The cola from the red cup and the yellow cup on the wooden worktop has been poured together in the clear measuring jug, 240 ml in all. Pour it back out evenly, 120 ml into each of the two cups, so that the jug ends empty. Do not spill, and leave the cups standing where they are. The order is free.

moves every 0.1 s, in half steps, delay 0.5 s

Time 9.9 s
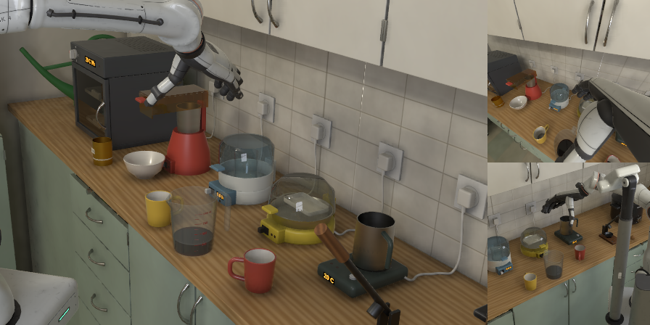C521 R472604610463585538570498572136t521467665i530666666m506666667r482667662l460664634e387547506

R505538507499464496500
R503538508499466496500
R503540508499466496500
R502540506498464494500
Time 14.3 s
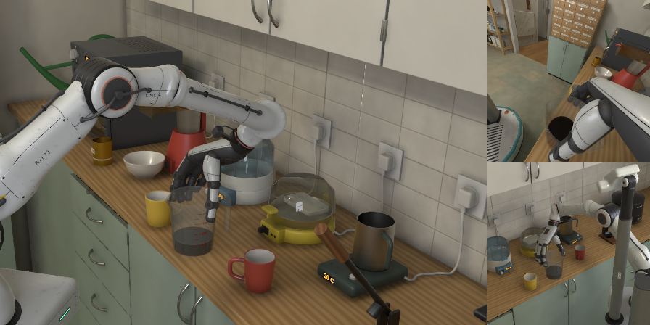C521 R474672615473594479438500578117t521492677i530630678m506631678r482630672l460639650e438581545

Rt500526502i499479501m500488500r500499500l500498501
hold
hold
hold
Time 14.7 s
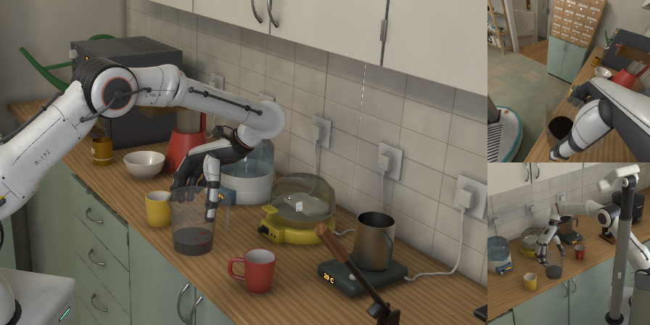C521 R475672615473594479438500578113t522499678i530632678m506633678r482628673l461632653e438581545

hold
hold
R497494499500504500500
R499490498500508500500
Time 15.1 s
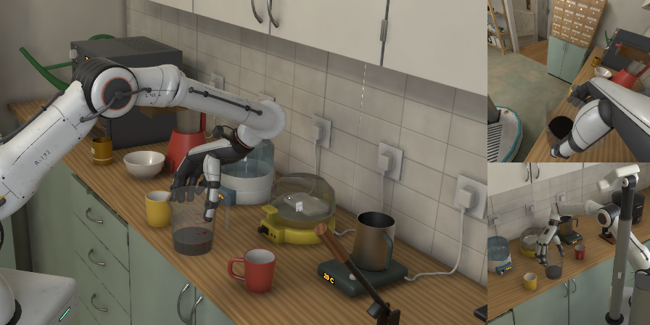C521 R475672615473594479438500578111t521500678i530632678m506632678r482627672l461629654e438581545

R499490498500516500500
R502490499502522499500
R502492499501528497500
R502494499502532499500
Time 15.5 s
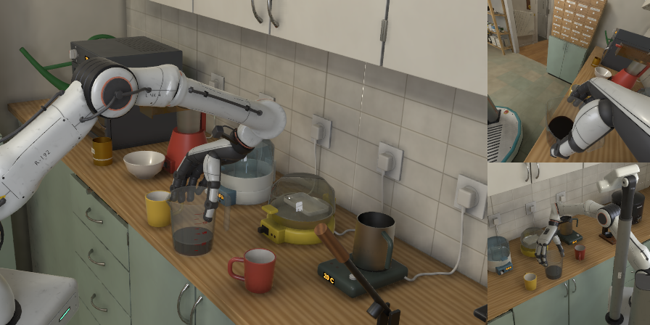C521 R475672615473594479439500579111t521500678i530632678m506632678r482627673l461629654e438581545

R502494499502532499500
R503496497500534500500
R502496499502534499500
R502494499501534497500
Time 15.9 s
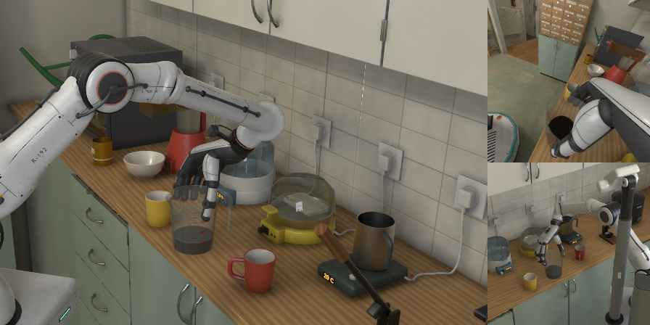C521 R475671616470594483452500588111t521500678i530632678m505632678r482627673l461629654e436577542

R502494499501534497500t500524502
R502494499501532497500
R501496497501528497500
R501496497502522499500
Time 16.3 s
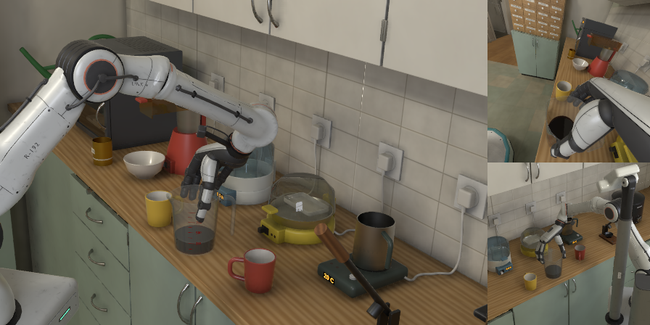C521 R476671616466594492476500597111t521500678i530632678m505632678r482627673l461629654e432570537

R499500498500516500500
R499502498499510498500
R497502499
R499498498
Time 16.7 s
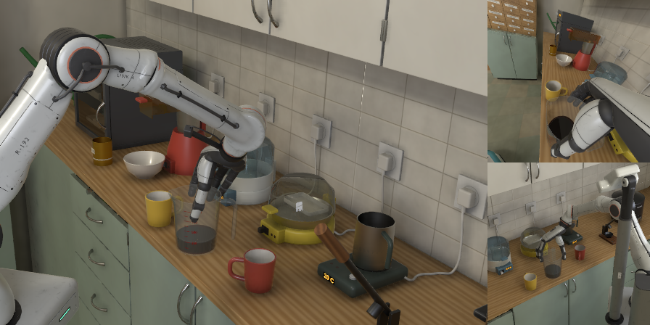C521 R477671617466594500500500600111t521500678i530632678m505632678r482627673l461630654e427565532

hold
hold
Rt500512501i500489501m500494500
R497500499t499500500i500499500m500499500
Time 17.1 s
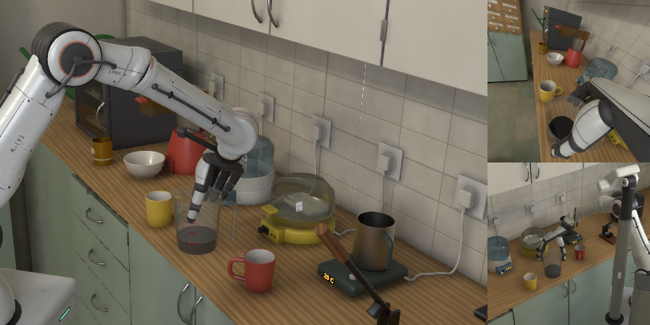C521 R477672617466594503509500600111t521500678i530632678m506632678r482627673l461629654e425563531

Rt500499500i500501500m500501500r500501500l500501500
Rt500499501i500502500m500502500r500502500l500502499
Rt500500501i500502500m500502500r500503500l500503499
Rt500500501i500502500m500503500r500504500
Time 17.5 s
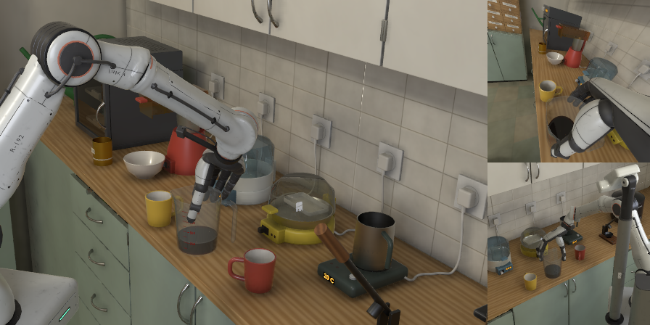C521 R477672617466594503509500600112t521500678i530632678m506633678r482627673l461629654e425563531

Rt501493498i500507501m500512500r500513500l500510496
Rt501488496i500512499m500515499r500519500l500511495
Rt501487495i500509498m500511499l500511495
Rt500493497m500503499l499509496
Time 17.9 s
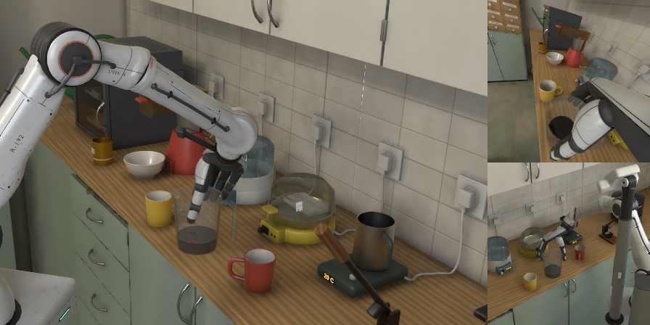C521 R477672617466594503509500600120t520494678i530636678m506635678r482629673l461629654e425563531

Rt500500501i500501500m500499500
R499496498t500505502i500498501
Rt500504502i500498501
hold
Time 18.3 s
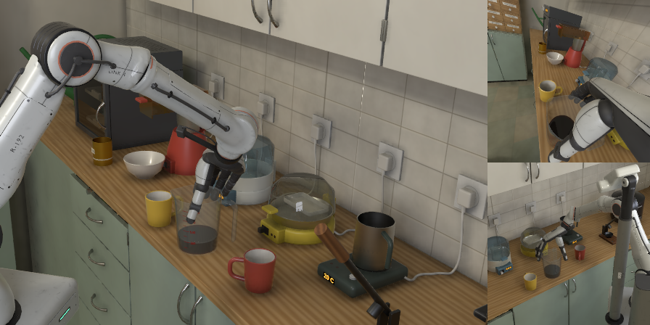C521 R477672617466594503509500600136t521483675i530648677m505650678r482647673l461642649e425563531

hold
hold
hold
hold
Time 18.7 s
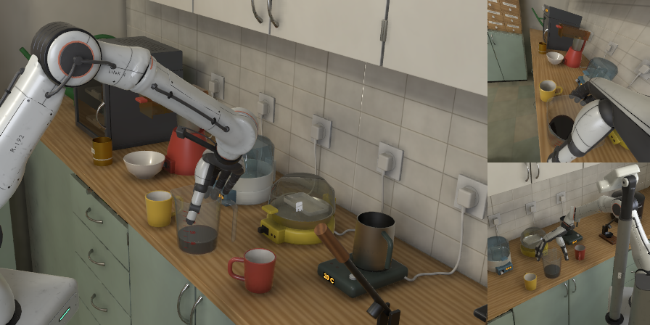C521 R477672617466594503509500600136t521484675i530647677m505649678r482649673l460646647e425563531

R497498499500498500500
R497498499500494500500
R497500499500486500500
R499500498500480500500
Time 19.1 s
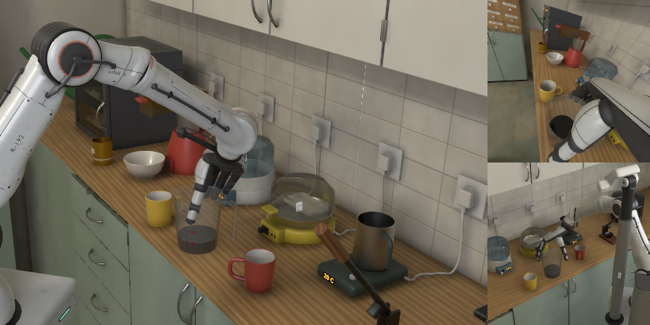C521 R477672617466594503509500600136t521485675i530648677m505649678r482649673l460646647e425563531

R497498499500474500500
R497498499500470500500
R497500499500466500500
R498498501501464502500
